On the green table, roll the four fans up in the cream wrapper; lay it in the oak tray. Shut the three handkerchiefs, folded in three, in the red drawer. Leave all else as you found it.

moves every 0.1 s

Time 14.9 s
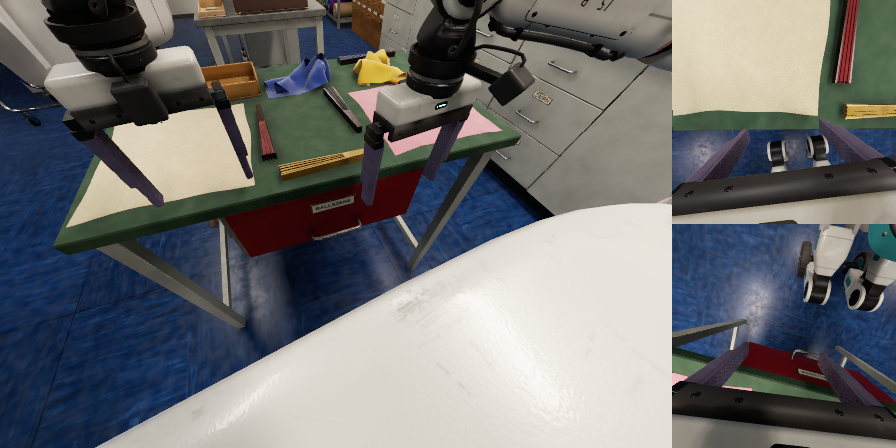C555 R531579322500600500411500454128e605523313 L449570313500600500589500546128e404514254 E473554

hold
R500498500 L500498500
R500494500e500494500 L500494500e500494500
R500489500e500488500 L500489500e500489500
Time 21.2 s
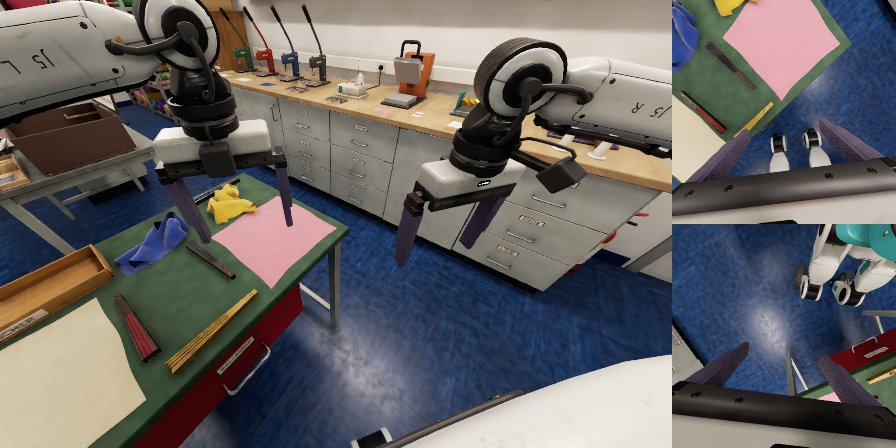C543 R546584314500600500405500470128e618528293 L464575319500600499595501530128e409519268 E483543

B504500460
B503500469
R499500500 L499500500 B502500479
B501500490
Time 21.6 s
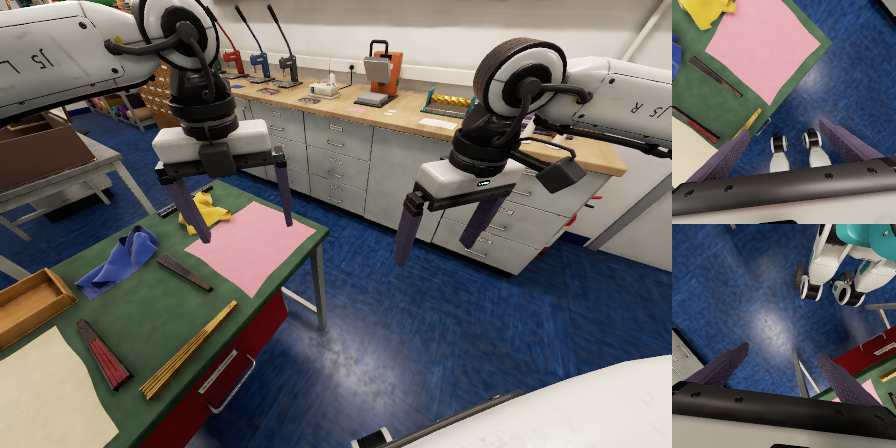C543 R546584314500600500405500470128e617528293 L463575319500600500595501530128e409519268 E483543

R499500500 L499500499 B505500505
B516500522
R498500501 L498501501 B529501538
R498501503 B540502552
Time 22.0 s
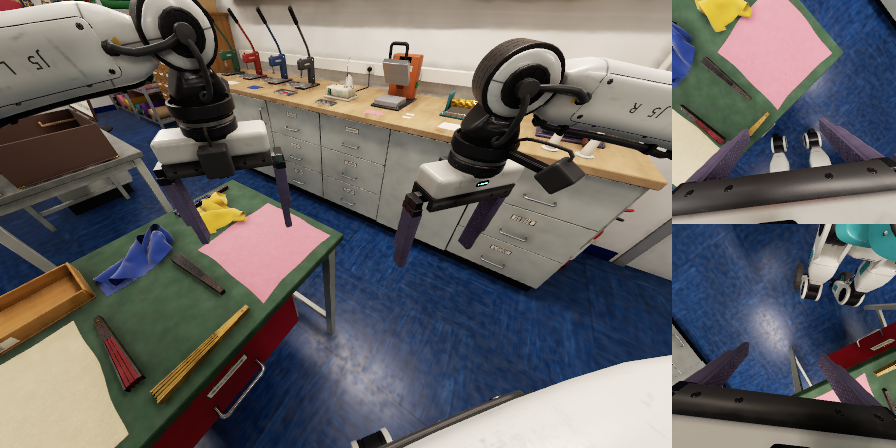C543 R546584314500600500405500470128e619528289 L463575319499600500595500530128e410519268 E483543

L498501501 B546502560
R499500500 B547502562
B543502556
B535502545
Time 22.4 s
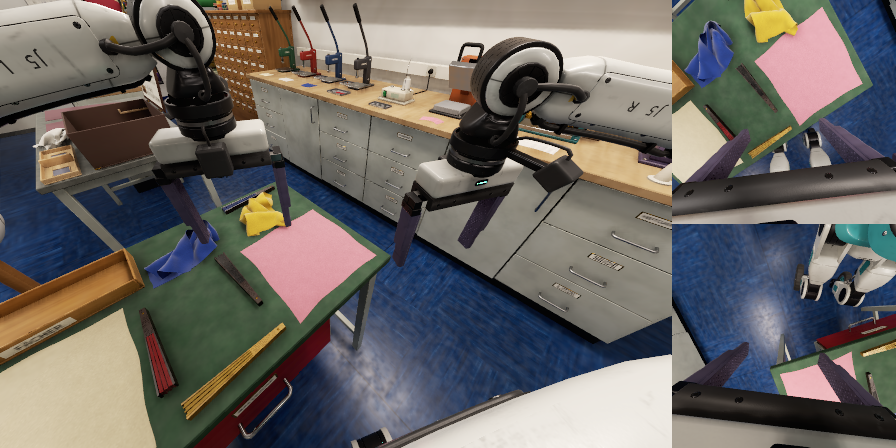C543 R546584314500600500405500470128e619528289 L463575319500600500595500530128e410518268 E483543

B522501530
B509501514
R502499498 L503498498 B501500507
L502499499 B501500514
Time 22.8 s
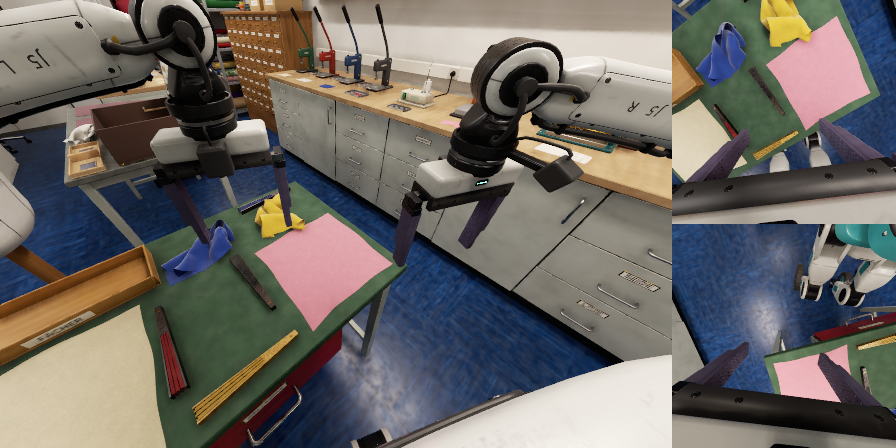C543 R546584314500600500405500470128e617528293 L463575319500600500595500530128e409519269 E483543

B504500527
B508500539
L498500500 B510500549
R499500500 B512501558
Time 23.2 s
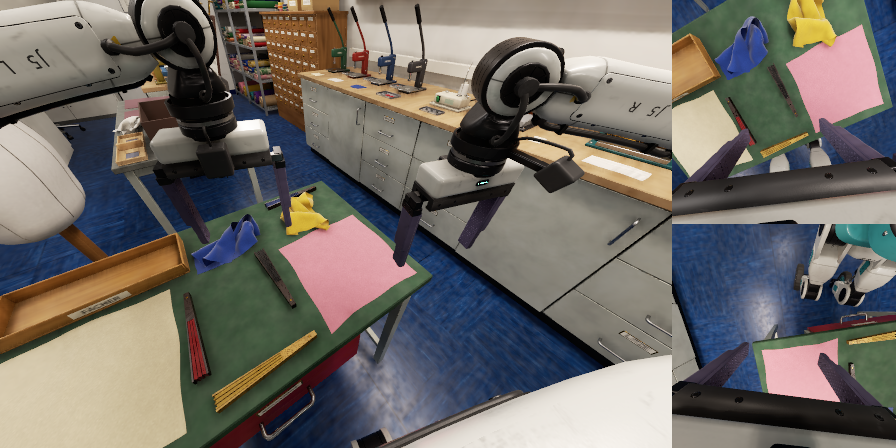C543 R546584314500600500405500470128e619528290 L463575319500600500595500530128e410519270 E483543

L499500500 B513501565
B514501570
B514501574
R500500500 L500500499 B514501576
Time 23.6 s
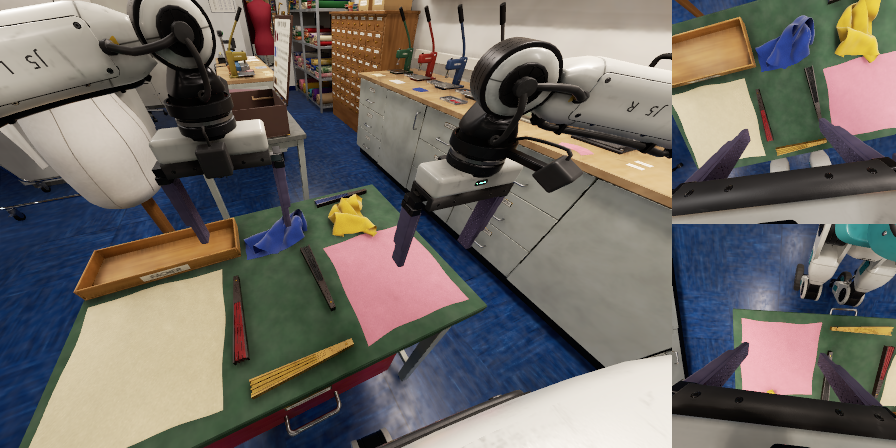C543 R546584314500600500405500470128e617528294 L463575319500600500595500530128e408519268 E483543

B514501576
B514501574
B513501571
B512501566
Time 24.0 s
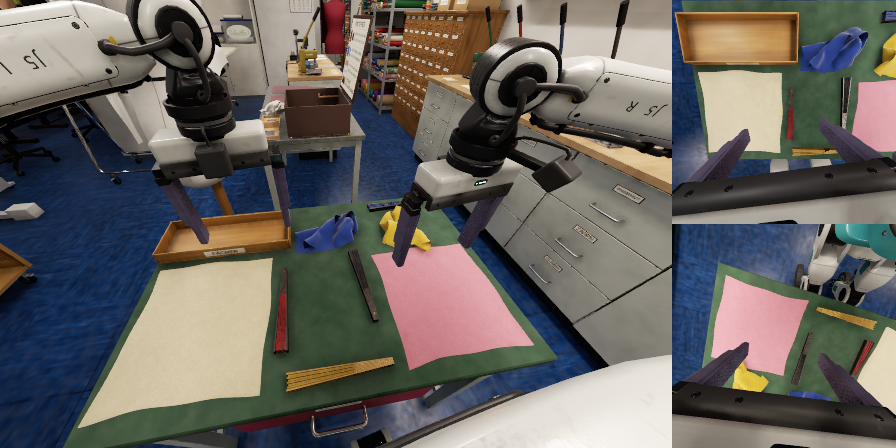C543 R545584314500600500405500470128e619528290 L463575319500600500595500530128e410519270 E483543

B511500559
B510500551
R501500500 L501500500 B508500542
L501500500 B506500531
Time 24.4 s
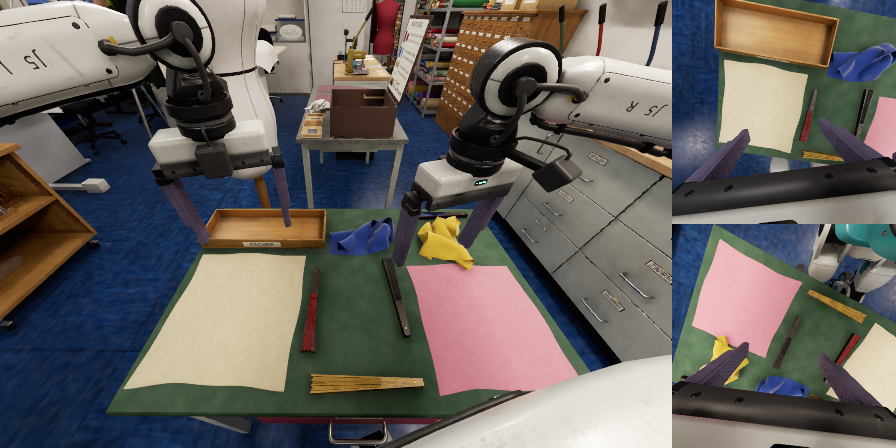C543 R546584314500600500405500470128e618528292 L463575319500600500595500530128e409519269 E483543

B504500519
R501500500 B502500508
R502500500 L501500501
hold
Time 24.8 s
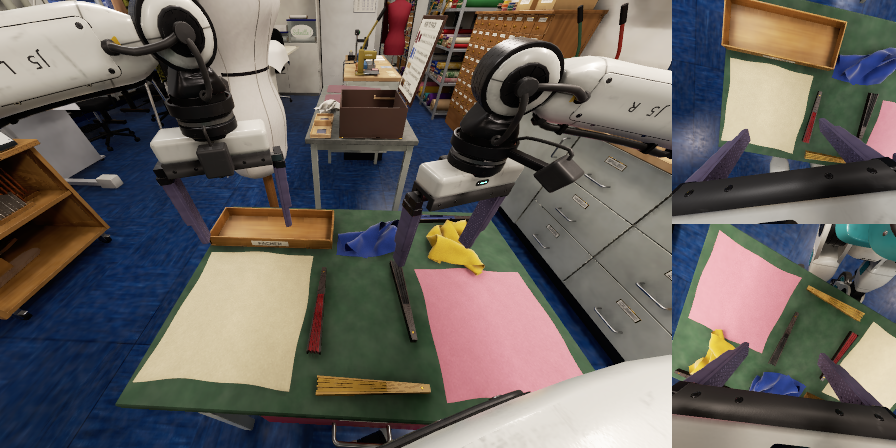C543 R546584314500600500405500470128e617528294 L463575319500600500595500530128e409519268 E483543

hold
R499500500 L500500500
hold
hold
hold
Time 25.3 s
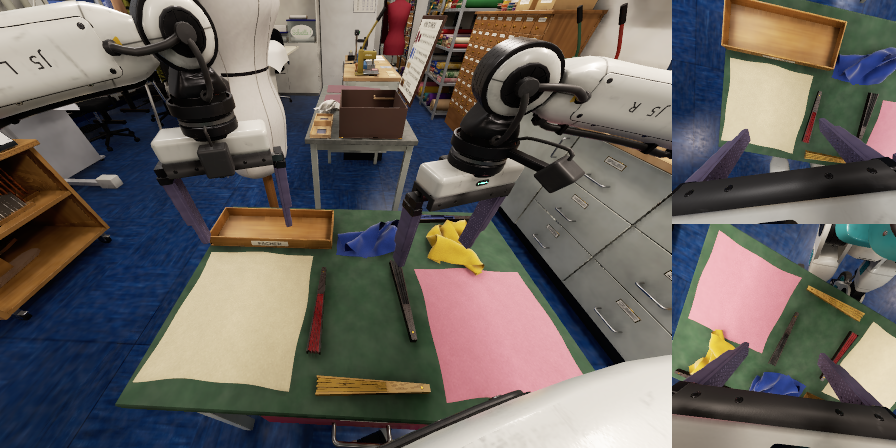C543 R546584314500600500405500470128e617528293 L463575319500600500595500530128e409519268 E483543

R503501505500504500497 L502502500
R507502510500508500500 L504505499500501500494
R509503512501510500500 L505506498500502500500
R509503513501510500500 L505505499500502500491
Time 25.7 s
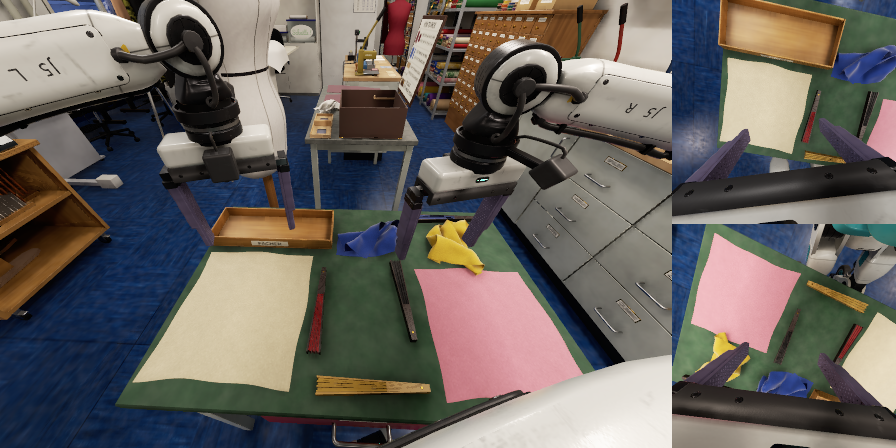C543 R548584318500600500402500479128e618529293 L465576319500600500596500529128e409519269 E483543

R510502514501511500500 L506506499500502500500
R511502515501513500489 L506507499500502500496
R511503516501513500500 L507507498
R512503517501514500495 L507506498500502500496
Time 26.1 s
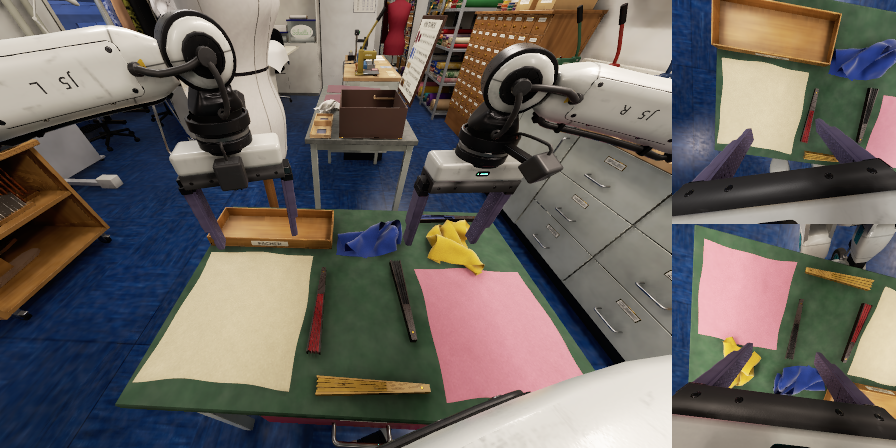C543 R553586324500600501400500498114e620530291 L467579318500600500596500527115e410521270 E483543

R513503518501515500500 L507507499
R513503518501515500495 L508508498500502500495
R513504519501516500500 L508508498500503500500
R514504520502516500495 L508508498500503500495
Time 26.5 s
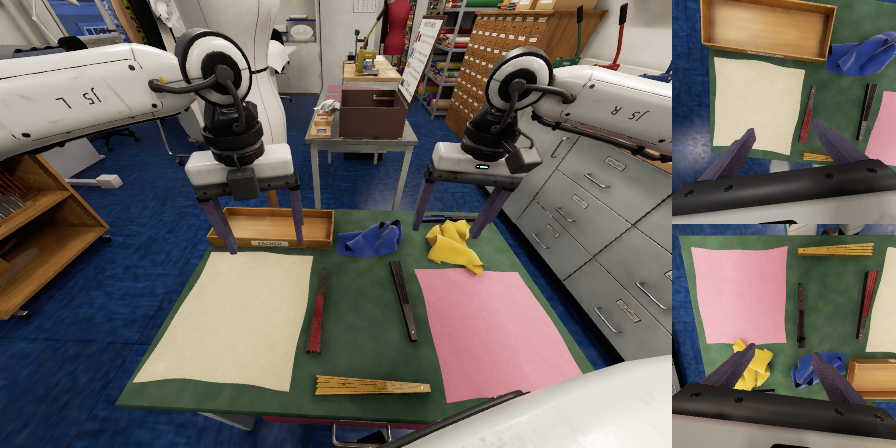C543 R559587333500600502402500522104e621532290 L471582318499600500597501523106e412522271 E483543

R514504521502516500500 L509509498500502500500
R514504521501517501494 L509509498500502499495
R514504522501517501500 L509510498500503499500
R515505522502517500494e499499501 L509510498500503500495
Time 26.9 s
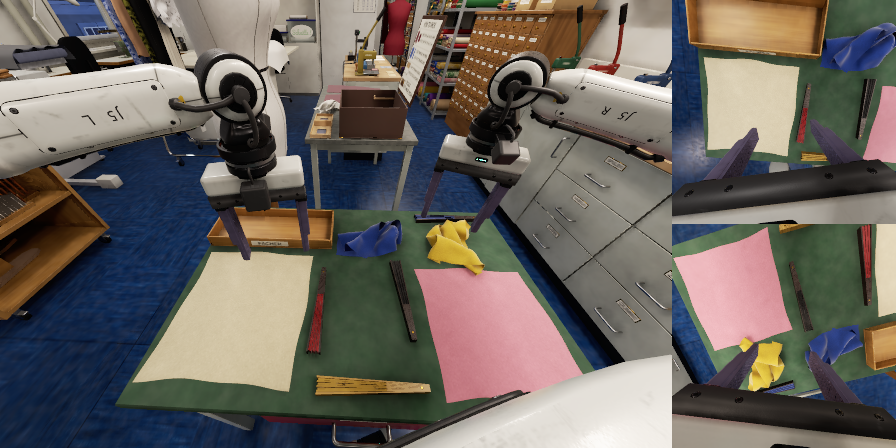C543 R565589342500600504411498546093e621533290 L475587317500600500598500519096e414524273 E483543

R515505522502517500500e499498501 L509510498500503500500
R515505523502517501494e498499502 L509511497500503500494
R514506523501518501500 L509512497500503500500
R514506524502518501495 L509512498500503500495
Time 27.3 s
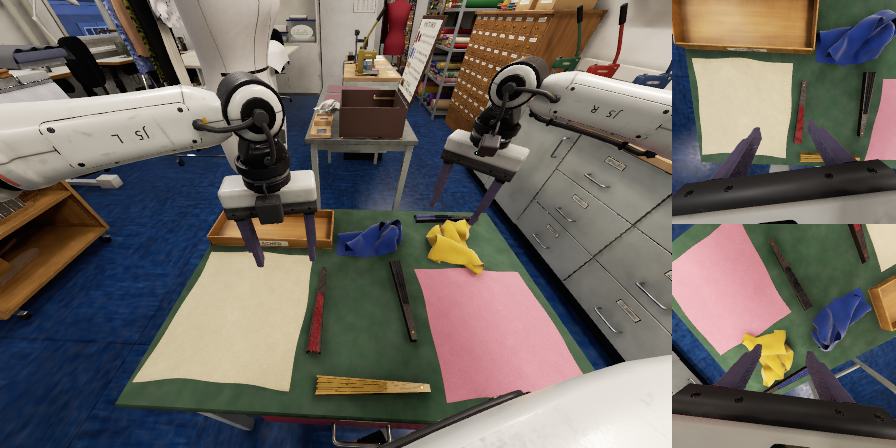C543 R571591352500600505427496568081e620532292 L479591316500600500599500514085e416526274 E483543

R514506524502517501500 L509512498500503500500
R514507524502516501493 L509513497500503500494
R514507524502516501500 L509514497500503500500
R514508524501517501494 L509515498500503500494
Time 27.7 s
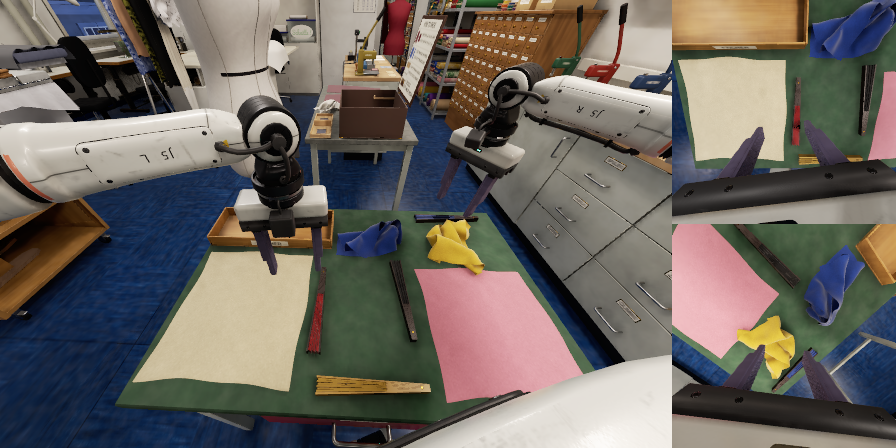C543 R578594363500600507447494585069e617533294 L483597314500600500600500510074e418529276 E483543

R512509524502516501500 L509515497500503500500
R512511524502515501492 L508517496500503499492
R513517528502516501500 L509523496500504499500
R513525531502518501492 L510529495500505500493
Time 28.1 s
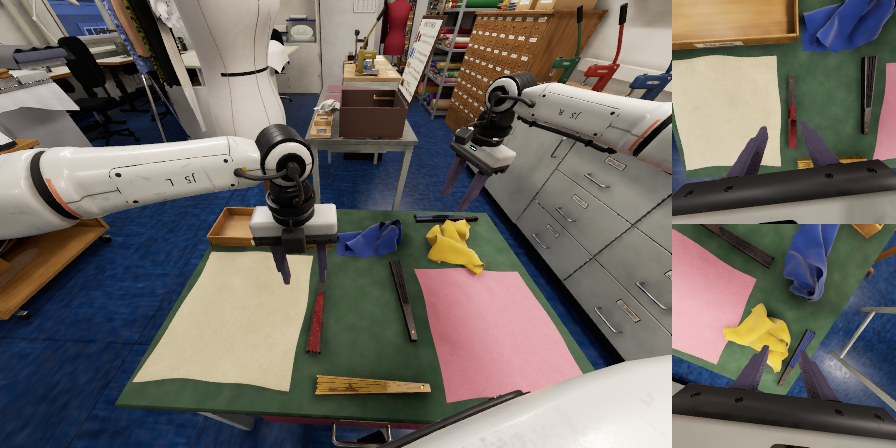C543 R583600374500600509470491595055e613534299 L487605313500600500600500504060e421533277 E483543

R513532532502518502500 L510533495500505500500
R513534531502517502495 L509535494500505500495
R511530526502514501500 L508530495501505500500
R508523520502510500500 L506523496501504500500
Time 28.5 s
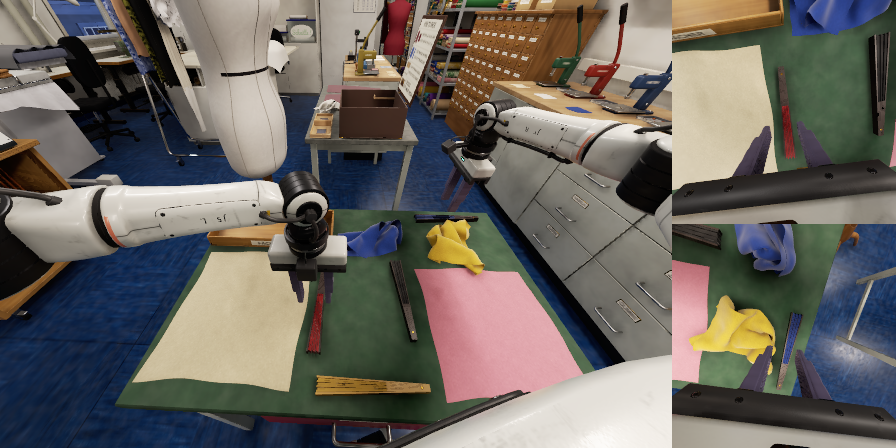C543 R589614387500599510495490599042e603540307 L491620311500600500600500497048e424541279 E483543

R504512512502505500500 L503512498
R501504504
L500500500
hold
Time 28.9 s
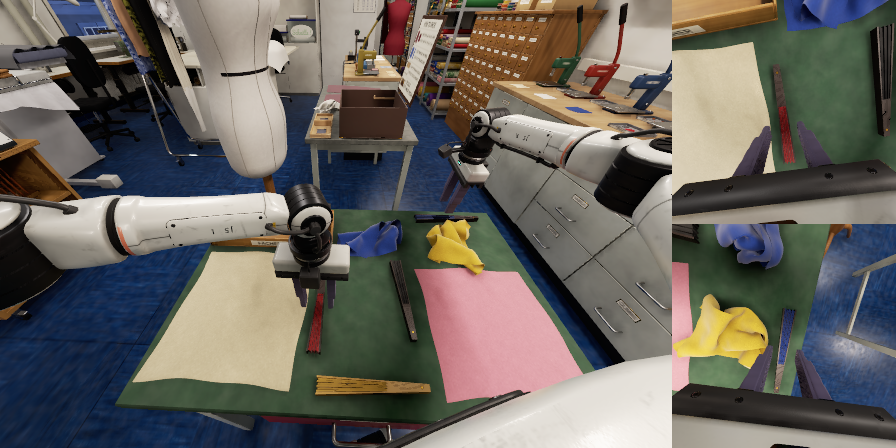C543 R590617390500599512499488599042e601541308 L492623310500600500600500495048e424542279 E483543

R500501501 L500501500500500500497
R500509502499500500500 L500506500
R499519502498500500496 L500512500500500500494
R499526502498501500500 L500516500
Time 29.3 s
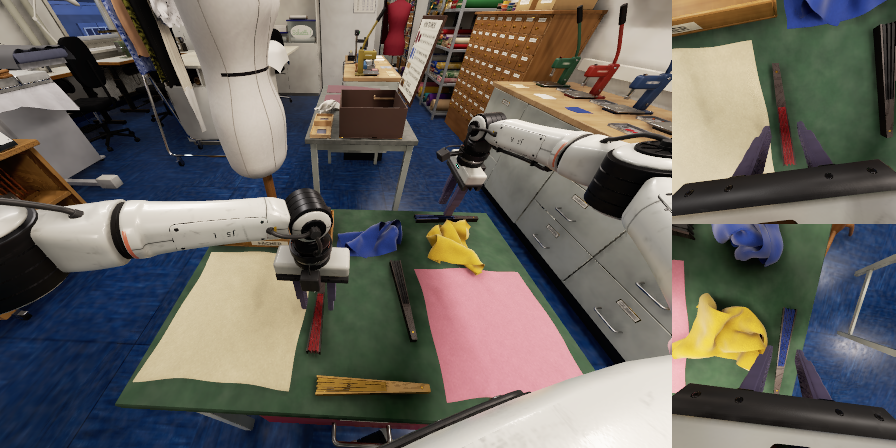C543 R590621391500599510499490599042e598544310 L492626310500600500600500495043e425544279 E483543

R500529502498501500494 L500518500500501500497
R500526502498500500500 L501516500
R500520502498500500500 L501513500
R500511501 L500507500
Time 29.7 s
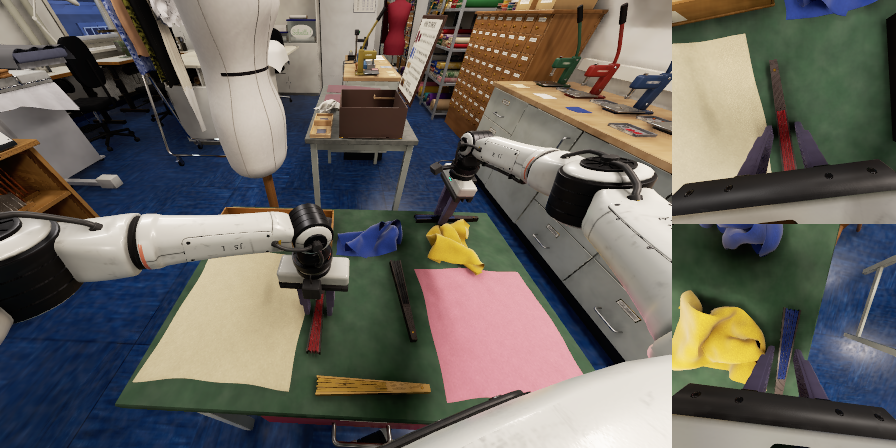C543 R590632391500600507500493600036e590550313 L492633310500600500600500494040e425548279 E483543

hold
hold
hold
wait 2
R500500500500500500474 L500501500500500500470
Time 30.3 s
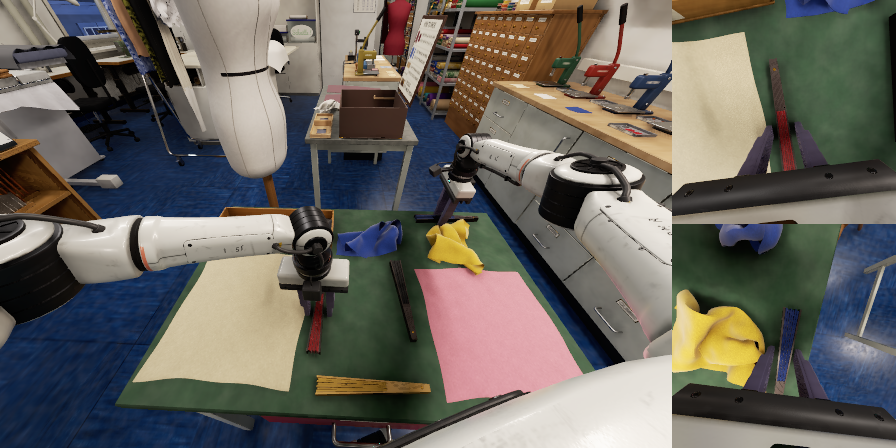C543 R590633392500600507500493600036e589551313 L492633310500600500600500494040e426548279 E483543

hold
hold
hold
L500500500
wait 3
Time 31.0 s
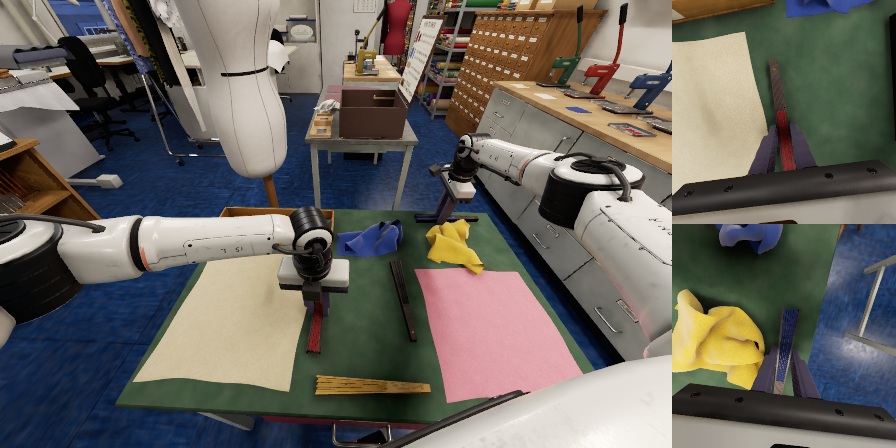C543 R590633392500600507500493600024e589551313 L492633310500600500600500494023e425548279 E483543

hold
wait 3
R500485498500501500500 L499491500500498500500
R500470497 L498482500500495500500e497486500
R500462495500502500500 L498477500500493500500
